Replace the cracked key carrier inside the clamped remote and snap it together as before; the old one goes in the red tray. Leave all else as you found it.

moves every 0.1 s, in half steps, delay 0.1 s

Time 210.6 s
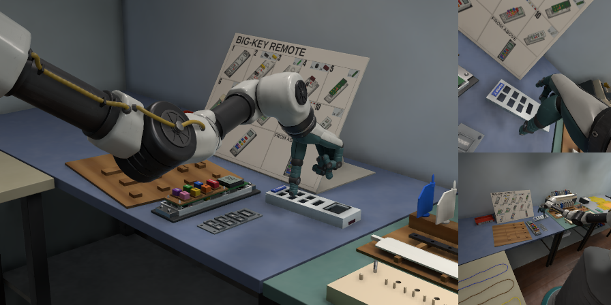C518 R541630593501600500569499572072t515488623i516606624m506544581r490540566l479539560e473583511

Rm500499494
Rm500500495
hold
hold
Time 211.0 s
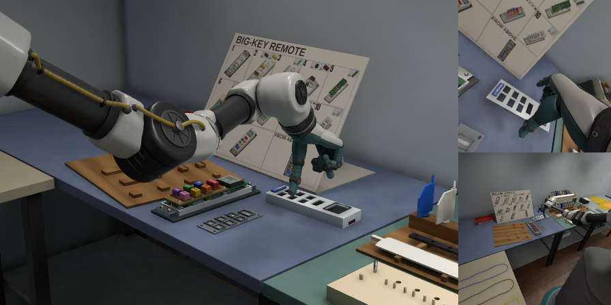C518 R541630593501600500569499572072t515488623i515606624m506544574r490540566l479539560e473583512

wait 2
R495490498
R489486497t500510502i500490502
R470486496502502499500t500516502i500482502
R449492494502504499500i500484501
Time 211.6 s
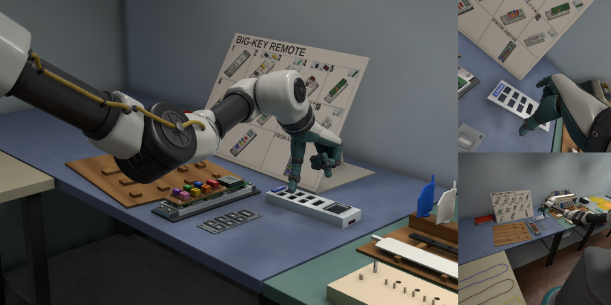C518 R539629593502600500569499572059t515496624i515595626m506544574r490540566l479539560e473584510

R421496494502506499500i500489500
R399496492502506499500i500489500
R385498491502506499500t500502498i500488500
R381496491502506499500t500508499i500488500
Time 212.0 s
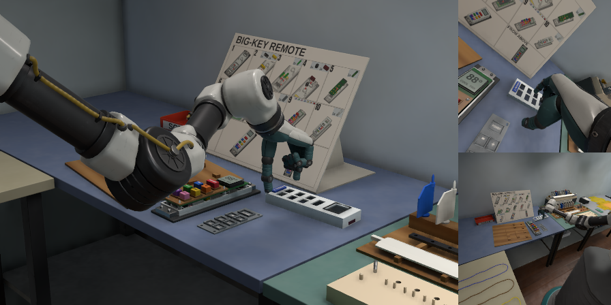C518 R521628592503600501572497569041t515505625i515579626m506544574r490540566l479539560e470593500

R379496492502506499500t500510500i500488500
R381496493502506499500t500511500i500488500
R381498493501508502500t500511500
R384498494501508502500t500510500i500494500
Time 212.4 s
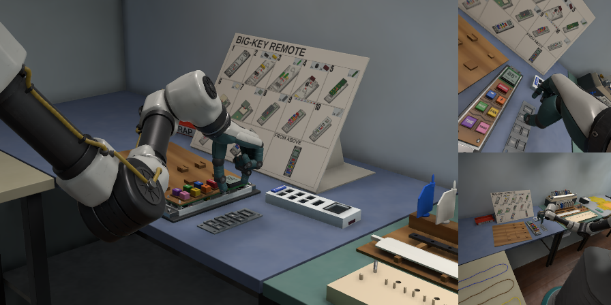C518 R499628590504600503575495566021t515518625i516565626m506544574r490540566l479539560e459602497

R396498494500506500500t500511500
R415498495502504499500t500511500
R438502496t500500499i500497499l500500499
R459506496500502500500t500504500i500499500l501500500
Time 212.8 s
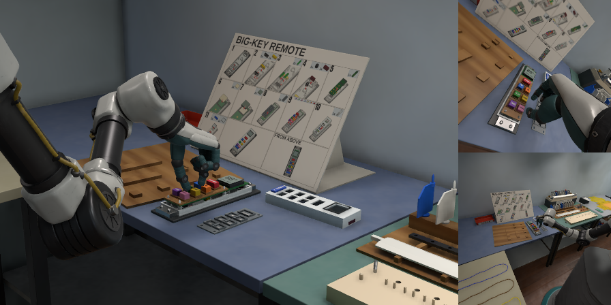C518 R481629590504600504578494563009t515529624i516561626m506544574r490540566l479539560e445609498

R478506498t500501500i500499500l500500499
Rm500500499r500500499
R497498499t500502500i500501500m500499500r499500500l500499500
Rl500500501
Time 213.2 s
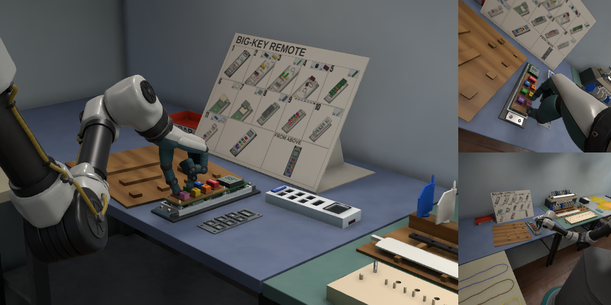C518 R479630589504600503578495563006t515531624i516561626m506543574r490540566l479539559e442610498

Rm500500501r500500501
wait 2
R500502500
R501506502500498500500
R501510502
R500510500t499505500i500495500
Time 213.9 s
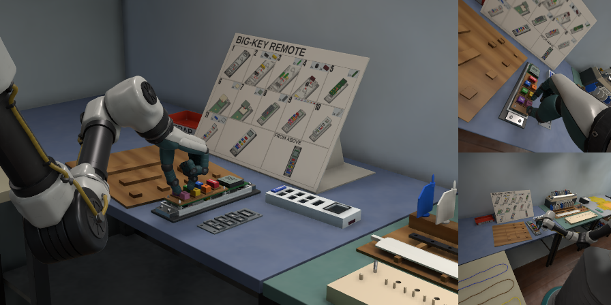C518 R479631590504600503577495563006t516531624i516562626m506544575r490540566l478539560e442610498

R499510498
R499506498t500505500i501494500
Rt500502499i500498499m500500499r500500499l501500499
Rm500500498
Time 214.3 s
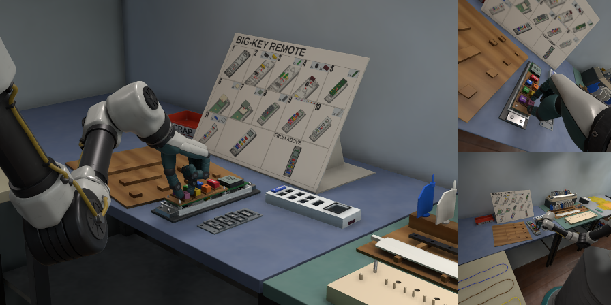C518 R479633590504600503577495563002t515534625i516559626m506544575r490540566l478539560e442610498

Ri500498499r500501498
R497498499l500500499
hold
hold
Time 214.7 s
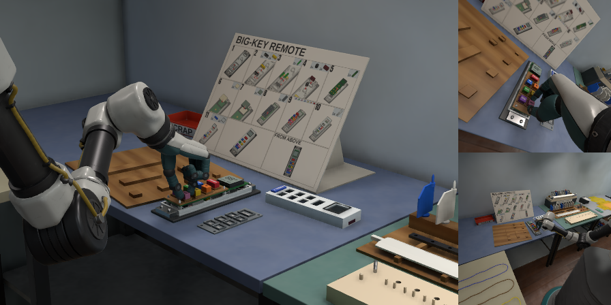C518 R479633590504600503577495563002t515534624i516559626m506544573r490541565l479539559e442610498

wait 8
R497496499
R497490499t501503500i500496499m500500499r500500499l500500499
R499484498m500500498
R503480494r500500499l500500499
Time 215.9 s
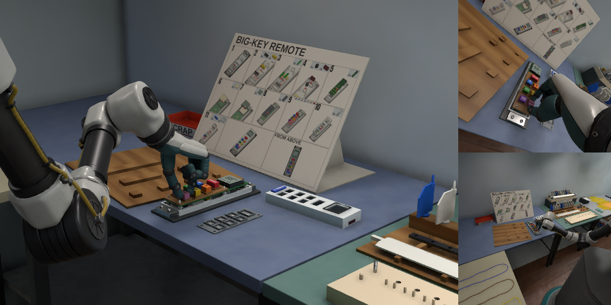C518 R479632590504600503577495563002t515534625i516558626m506544572r490541564l479539558e442610498

R510482485499500503500m500500498r500500499
R525490470497500506500
R539496455493502508500
R554506440
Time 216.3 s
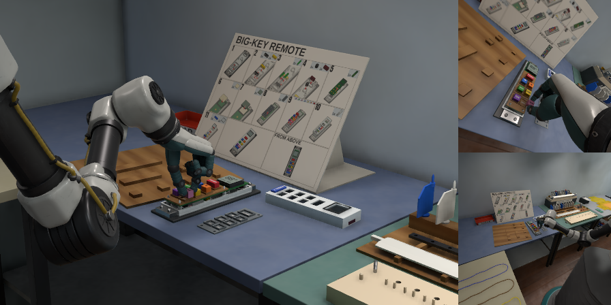C518 R484631585501600501578499563002t515534625i516558626m506544570r490540563l479539557e450608494

R559514433497502504500
R553516436499500503500
R543516446
R524518466
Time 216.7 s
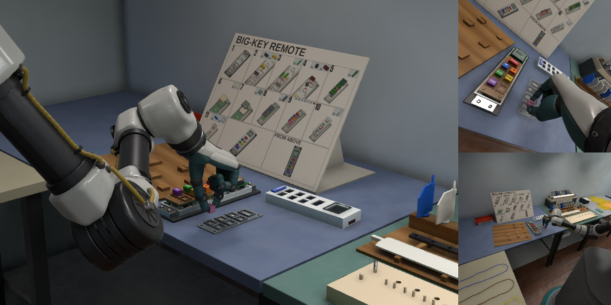C518 R494634573499600500578501563002t515534625i516558626m506544570r490540563l479539557e466601478

R513522482
R503516494
hold
hold
